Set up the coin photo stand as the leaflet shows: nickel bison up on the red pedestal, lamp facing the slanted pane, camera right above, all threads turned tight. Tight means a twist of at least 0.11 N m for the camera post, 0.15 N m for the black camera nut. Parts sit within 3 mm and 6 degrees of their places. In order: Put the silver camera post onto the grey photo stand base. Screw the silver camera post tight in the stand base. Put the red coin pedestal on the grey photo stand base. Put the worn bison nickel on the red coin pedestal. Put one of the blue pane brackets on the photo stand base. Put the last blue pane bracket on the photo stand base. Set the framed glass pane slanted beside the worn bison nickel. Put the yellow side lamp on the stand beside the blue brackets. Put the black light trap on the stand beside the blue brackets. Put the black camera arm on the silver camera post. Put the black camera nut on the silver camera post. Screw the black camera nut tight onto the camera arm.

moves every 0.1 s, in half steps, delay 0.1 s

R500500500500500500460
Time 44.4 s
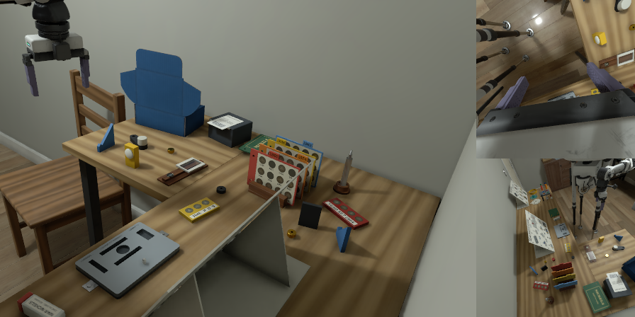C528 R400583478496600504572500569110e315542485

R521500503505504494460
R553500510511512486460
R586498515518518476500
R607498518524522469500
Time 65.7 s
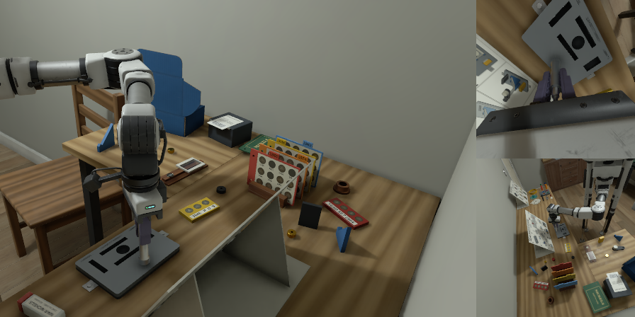C528 R466632405500600501461499592018e437569489

R500502500500612500500
R501502498500612500500
R501502498500612500500
R501502498500606500500
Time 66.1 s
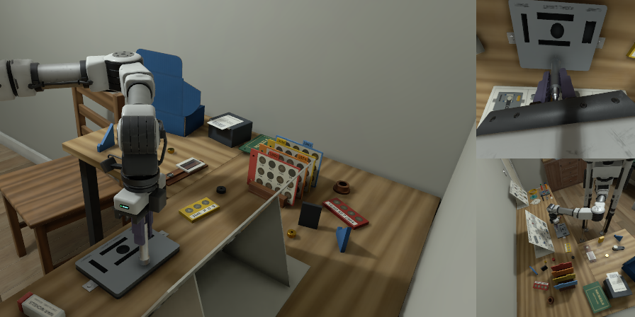C528 R466632405500600501540499592018e437571489

R500502500500568500500
hold
hold
R501502498500500500500
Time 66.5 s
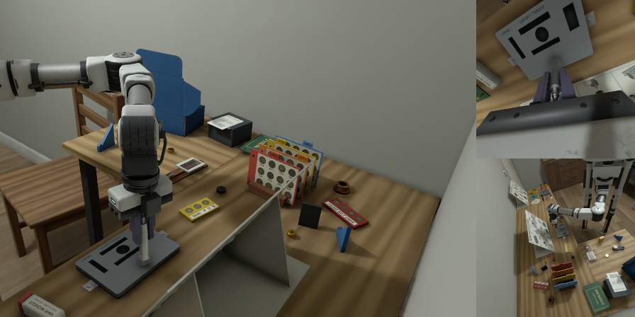C528 R466632405500600501572499569018e437572489

hold
R500502500500500500510
hold
hold
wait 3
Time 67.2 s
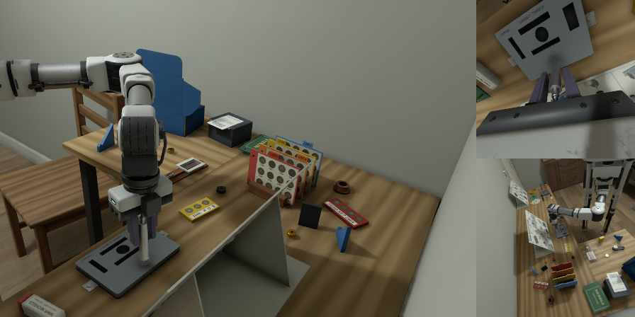C528 R466632405500600501573499569028e437572489

R500500500500492500500
R500500500500450500500
R500500500500406500500
R500500500498384499500
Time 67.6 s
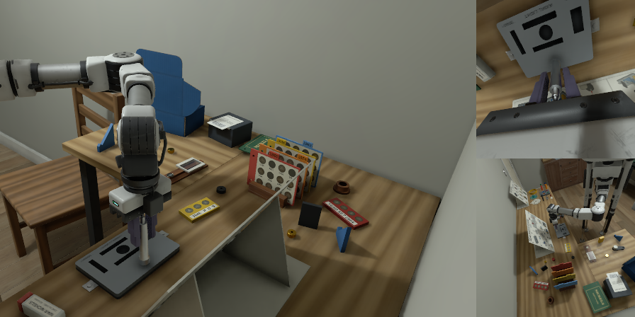C528 R466632405500600501554499584028e437572489

R500500500498380499500e500498500
R500500500500378500500
R500500500500378500500
R500500500500378500500
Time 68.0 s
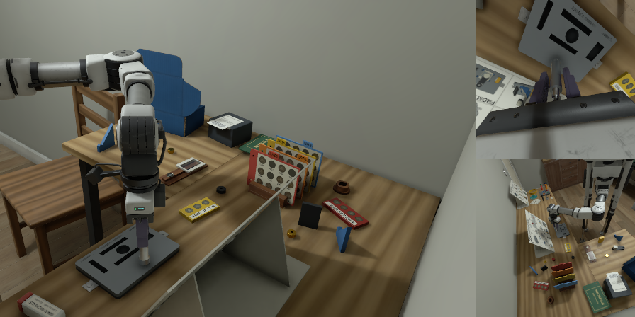C528 R466632405500600501460499592028e437570490

R500498500500378500500
R500498500500378500500e500498500
R500500500500378500500
R500500500498378499500
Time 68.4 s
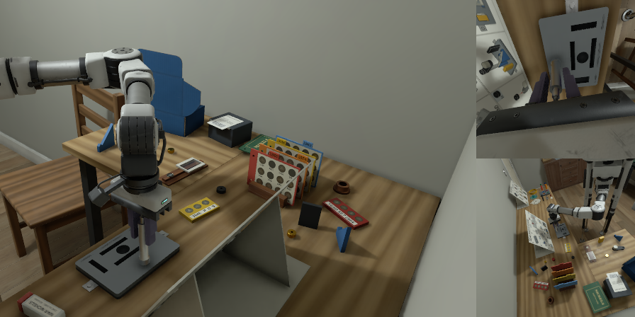C528 R466632405500600501408500538028e437569489

R500500500498378499500
R500500500500378500500
R500500500499378502500
R500500500500378500500
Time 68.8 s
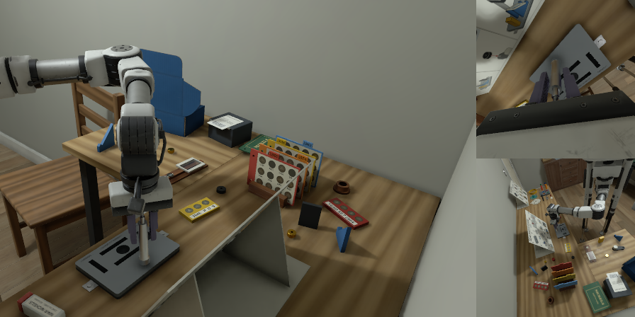C528 R466632405500600501418501443028e437567489

R499500502500378500500
R500500500500378500500e499496502
R500500500498378499500
R500500500500378500500
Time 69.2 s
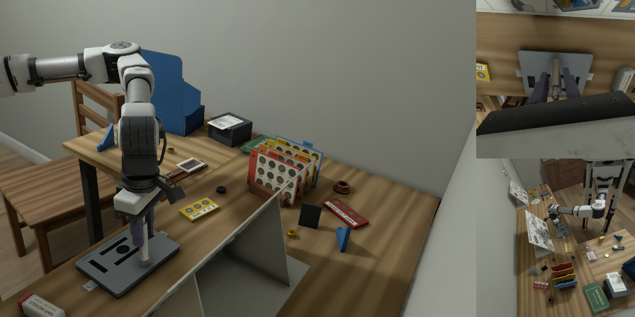C528 R466632405500600501481501402028e437565489

R500500500500388500473
R500500500500428500500
R500500500500472500500
hold
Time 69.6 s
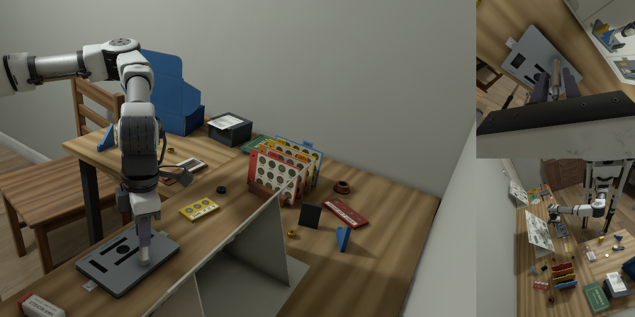C528 R466632405500600501544501410022e436563489

hold
hold
R500500500500508500500
R500500500500548500500
